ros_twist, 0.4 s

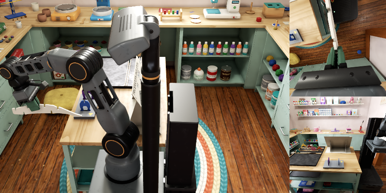R 432 -113 1140, -28 -1 -96, 0 100 -1, 6. Base. Camera -92 879 1879, 6 -83 -56, -100 -6 -1

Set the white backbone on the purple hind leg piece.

twist: {linear: {x: -0.007, y: -0.013, z: 0.002}, angular: {x: 0.01, y: -0.01, z: 0.00}}
gripper: {position: 0.003}
cmd_vel: {linear: {x: 0.201, y: -0.005}, angular: {z: -0.119}}
